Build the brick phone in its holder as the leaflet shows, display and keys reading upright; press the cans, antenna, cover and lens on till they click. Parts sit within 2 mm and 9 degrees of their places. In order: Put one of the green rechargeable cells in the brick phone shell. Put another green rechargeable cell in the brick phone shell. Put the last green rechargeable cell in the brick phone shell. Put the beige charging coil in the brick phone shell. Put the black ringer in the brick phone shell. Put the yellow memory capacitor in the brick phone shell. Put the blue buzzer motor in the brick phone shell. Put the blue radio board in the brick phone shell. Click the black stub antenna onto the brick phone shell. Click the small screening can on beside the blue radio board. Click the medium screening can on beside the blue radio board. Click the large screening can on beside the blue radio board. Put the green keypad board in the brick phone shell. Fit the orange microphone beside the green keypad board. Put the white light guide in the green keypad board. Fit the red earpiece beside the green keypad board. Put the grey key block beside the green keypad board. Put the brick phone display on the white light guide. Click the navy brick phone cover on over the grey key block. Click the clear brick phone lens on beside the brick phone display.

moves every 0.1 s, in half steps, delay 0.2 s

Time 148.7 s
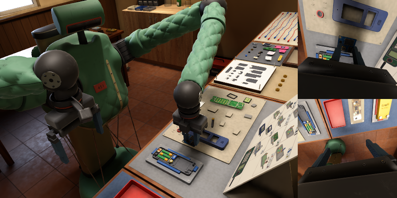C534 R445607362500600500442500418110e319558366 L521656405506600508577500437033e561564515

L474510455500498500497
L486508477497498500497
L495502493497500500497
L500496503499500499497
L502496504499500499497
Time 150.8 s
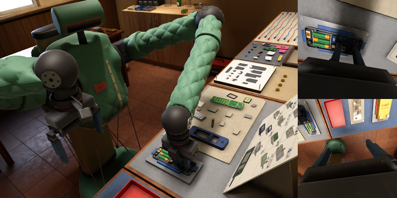C534 R445607362500600500442500418110e319557366 L511665389506600507579500438033e554571497

hold
L500492503
L500486503
L497476503
L500468506500502500532
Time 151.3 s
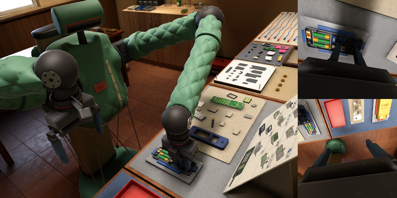C534 R445607362500600500442500418110e319557366 L511665389506600507579500438038e554570497

L514468523499514501500e508492518
L530470544499526501500
L547476570497540503500
L562480589497550503500
L568484597497556503500e554520604
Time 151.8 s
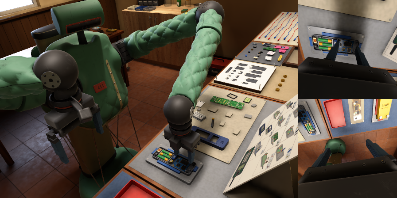C534 R445607362500600500442500418110e319557366 L514658393506600506572500430061e556567504

L565488597499556504500e549522604
L564494596499556504500e546530604
L565500595499556504500e542536606
L567506596500556503500e536540603
L564510593502554504500e530542601
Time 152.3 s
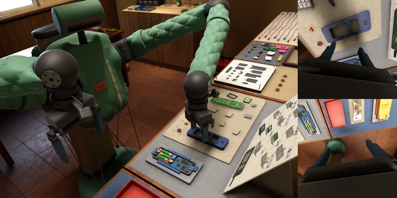C534 R445607362500600500442500418110e318558365 L534655421504600500522499402070e574573541

L556514584502548504500e522540585
L547518570501540501500e516536569
L531518550501530501500e510530542
L518518530501520501500e507522522
L508510515501510501500
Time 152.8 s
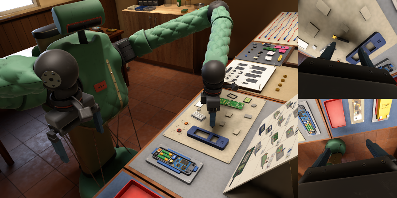C534 R445607362500600500442500418110e318558365 L550659443501600499477500403070e579582565

hold
hold
hold
hold
L500514503
L500528503
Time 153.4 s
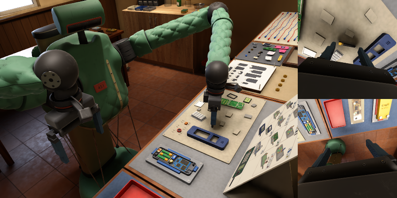C534 R445607362500600500442500418110e319558365 L552661445500600500471500404070e580583567

L499528501
L499516501
L500506503
L500500503
hold
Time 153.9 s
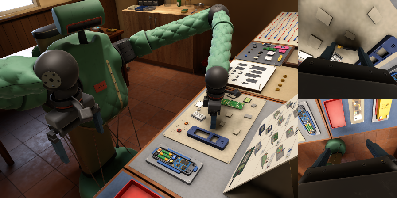C534 R445607362500600500442500418110e318558365 L552667445500600500471500404070e581586566

hold
hold
L497498503
hold
hold
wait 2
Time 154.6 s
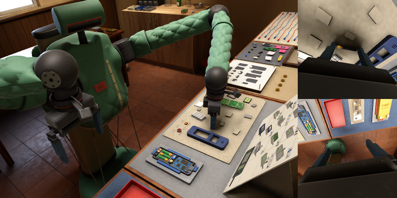C534 R445607362500600500442500418110e318558365 L552667445500600500471500404070e581586566

L500496503500500500480
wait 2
L499498501
hold
L500492503
L500484503
L500474503
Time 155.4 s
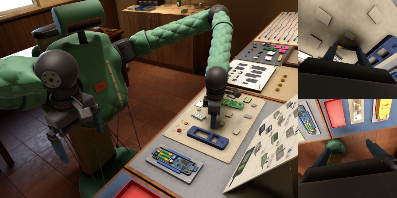C534 R445607362500600500442500418110e318558365 L552667445500600500471500404059e581586566

L497466497499498499500
L489464479499488499500e494480471
L478468456500474500500e492476441
L465472425500458500500e489478409
L456478403500448500500e483478388
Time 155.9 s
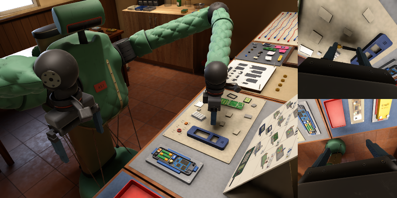C534 R445606362500600500442500418110e318558365 L550659440500600500481500402059e579580561

L453482395500446500500e476478378
L451484393497446500500e470482378
L453490395497446500500e466488383
L451494393497442500500e460492377
L454500396499444499500e456498382
